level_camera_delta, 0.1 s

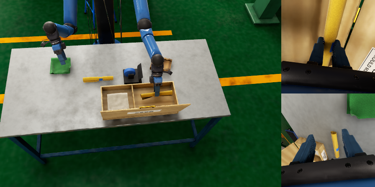R -406 1304 937, 27 84 -47, -11 51 85, 60. L 206 1345 744, 7 83 -55, 11 -56 -82, 23. Base. Camera 2312, 7 88 48, 100 -8 0

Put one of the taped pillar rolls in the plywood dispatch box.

R500500501 L499508496499500500478 B500500500
